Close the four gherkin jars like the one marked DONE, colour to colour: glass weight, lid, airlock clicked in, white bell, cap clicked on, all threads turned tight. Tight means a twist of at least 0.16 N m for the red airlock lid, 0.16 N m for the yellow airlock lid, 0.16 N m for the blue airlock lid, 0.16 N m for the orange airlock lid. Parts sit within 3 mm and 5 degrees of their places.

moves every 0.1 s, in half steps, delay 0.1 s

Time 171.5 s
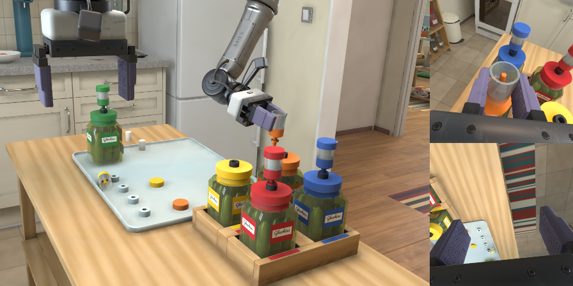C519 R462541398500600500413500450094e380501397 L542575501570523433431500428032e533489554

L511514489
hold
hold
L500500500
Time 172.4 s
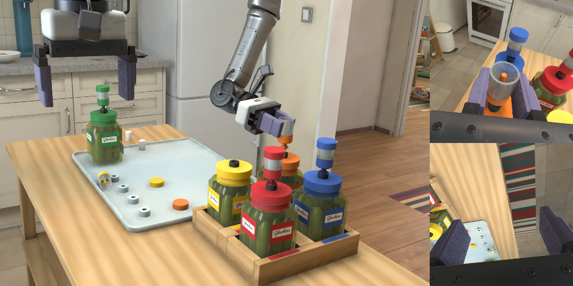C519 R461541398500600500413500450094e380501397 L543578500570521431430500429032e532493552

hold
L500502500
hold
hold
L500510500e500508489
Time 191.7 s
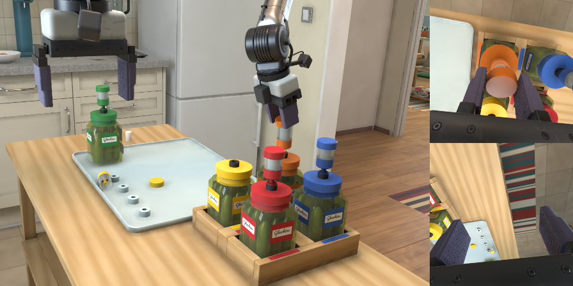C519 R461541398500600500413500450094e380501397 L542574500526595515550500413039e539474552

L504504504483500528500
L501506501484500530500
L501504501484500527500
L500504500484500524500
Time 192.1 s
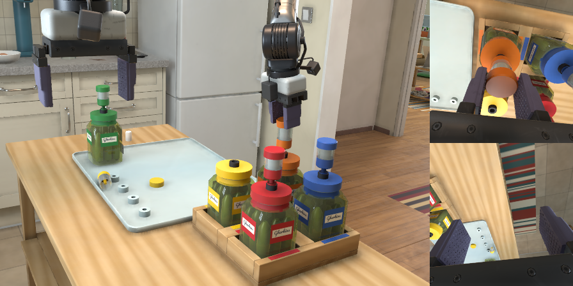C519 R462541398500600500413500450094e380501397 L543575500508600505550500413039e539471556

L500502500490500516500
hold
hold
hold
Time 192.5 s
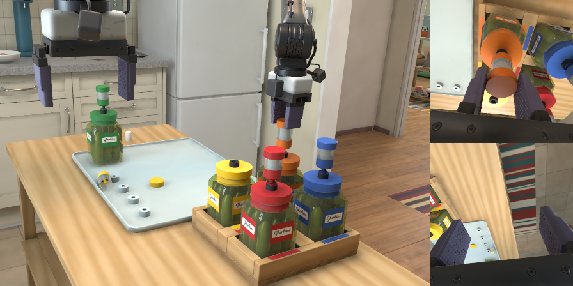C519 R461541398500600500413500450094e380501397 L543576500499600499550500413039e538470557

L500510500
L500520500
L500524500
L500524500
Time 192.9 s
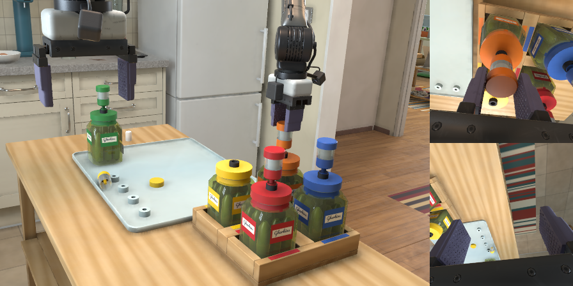C519 R462541398500600500413500450094e380501397 L543577500499600500550500413039e538472556

L499524501
hold
hold
L499510501
L499498501
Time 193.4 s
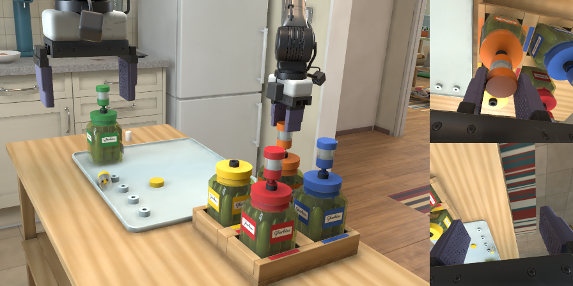C519 R462541398500600500413500450094e380501397 L543577500499600500550500413039e538472556

L499496501
L500496500
hold
hold
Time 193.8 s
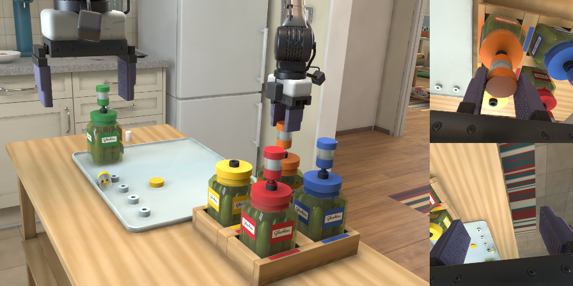C519 R462541398500600500413500450094e380501397 L543577500499600499550500413039e538472556

L500500500
hold
hold
hold
L500500500500500500512
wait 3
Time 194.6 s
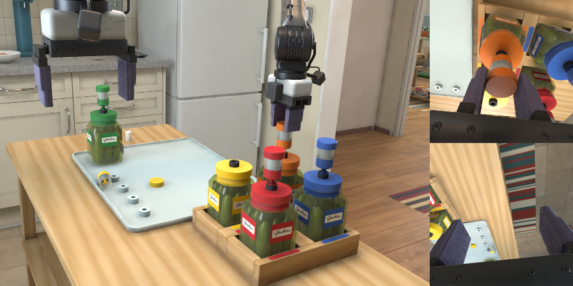C519 R462541398500600500413500450094e380501397 L543577500499600499550500413039e538472556

hold
hold
hold
hold
L494468503500502500500
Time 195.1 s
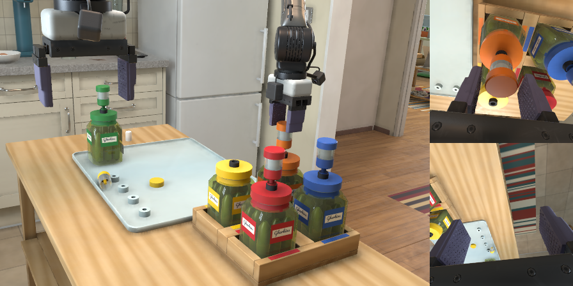C519 R462541398500600500413500450094e380501397 L543577500499600499550500413051e538472556

L483442506500506500500
L450450515499520504500
L411480521497536508500
L380510529496550513500
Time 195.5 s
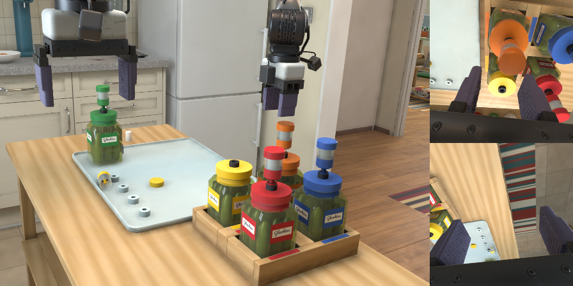C519 R462541398500600500413500450094e380501397 L529569503496600498533500406051e537466562

L370530534497560514500
L371544535499562516500
L370552534500560514500
L373556534500558514500
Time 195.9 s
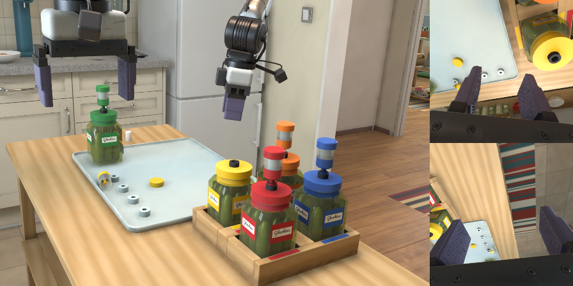C519 R462541398500600500413500450094e380501397 L502578511485599502489500401051e537472560

L375558534503558514500
L378560534504558513500e492576446
L378564534504556513500
L381564534506556511500
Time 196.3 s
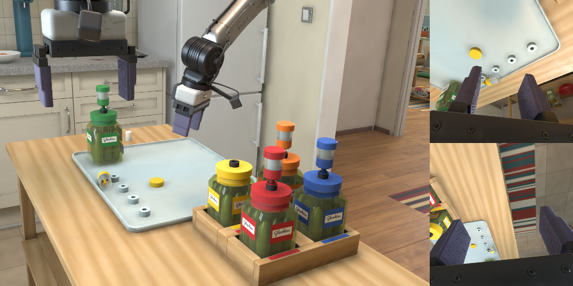C519 R462541398500600500413500450094e380501397 L480589517479597510454500411051e535488550

L381566536508558511500
L383568535510558510500
L384570534510558510500
L387570534511558509500
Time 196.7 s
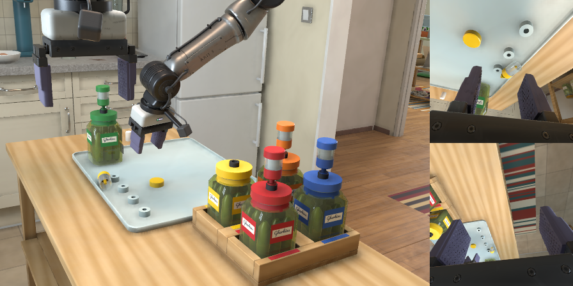C519 R462541398500600500413500450094e380501397 L452606525480594528419500442051e524510536

L391570532513558507500
L407566528510544504500
L428558521506530503500
L462534513
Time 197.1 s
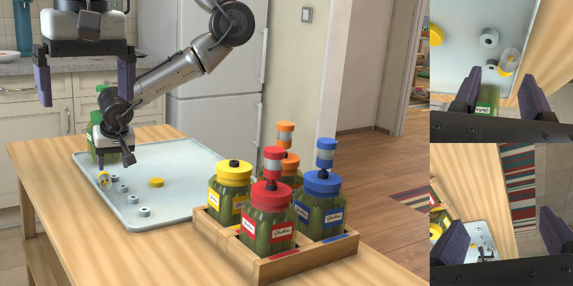C519 R461541398500600500413500450094e380501397 L435618530487592538406500467051e507527523

L486512503
L503500500500500500500
hold
hold
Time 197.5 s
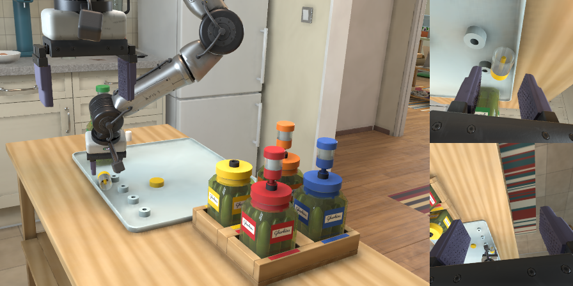C519 R461541398500600500413500450094e380501397 L433619531487591538405500469051e505528522

L497504511497500508500
L496510524496500516500
L494522534494500520500
L490530530493498518500
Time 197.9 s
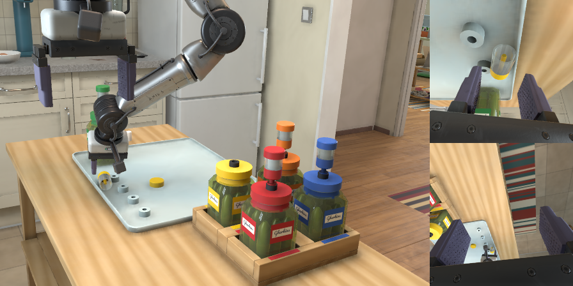C519 R462541398500600500413500450094e380501397 L432622536477591535406488469051e505528525

L490540518496498513500
L493542504497500506460
L494528497499500501460
L497512497500500500460
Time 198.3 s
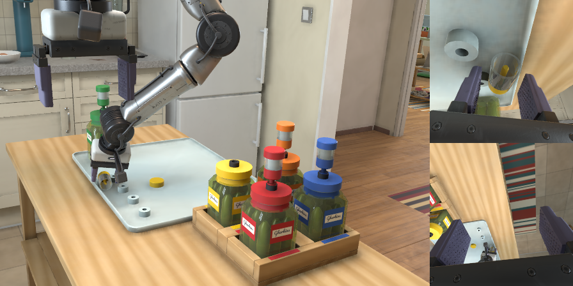C519 R461541398500600500413500450094e380501397 L431629537473590534406484469051e502531526

hold
L501500499500500500460
L500500500500500500466
L500500500
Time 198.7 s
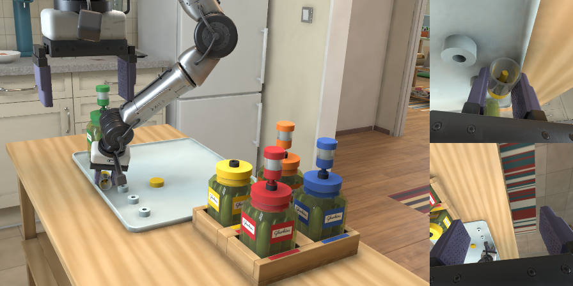C519 R462541398500600500413500450094e380501397 L431630537473590534406484468032e502531526

hold
hold
L507472496499500499500
L520442489493500496500
L554428469476502490500
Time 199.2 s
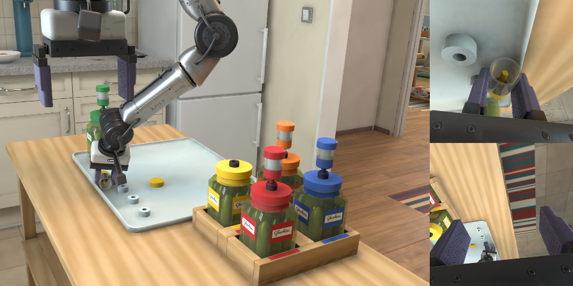C519 R461541398500600500413500450094e380501397 L432626536474591533406485469032e506528528

L582428449459502484500
L602430435448504479500
L608432430441504477500
L611434427439506479500
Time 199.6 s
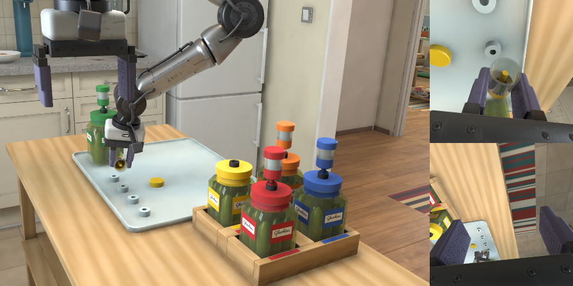C519 R462541398500600500413500450094e380501397 L451609524488599500404488476032e520514539

L613436427439506479500
L615436425439506481500
L612436428439506484500
L613436427439508484500
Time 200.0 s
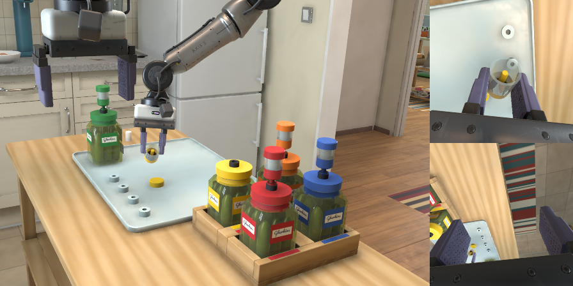C519 R461541398500600500413500450094e380501397 L472598510498593464402492483032e529498553

L613436427439510484500
L613438427439510487500
L613440430438512489500e510458524
L610442432439512490500e508472509
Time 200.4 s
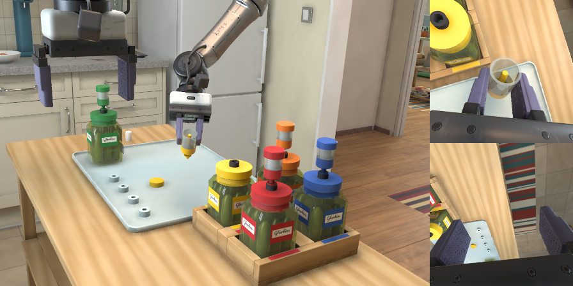C519 R462541398500600500413500450094e380501397 L498583493503565424400497494032e532487561

L602450435445510493500e509486494
L574476455465508496500
L541498473482504499500
L517506489
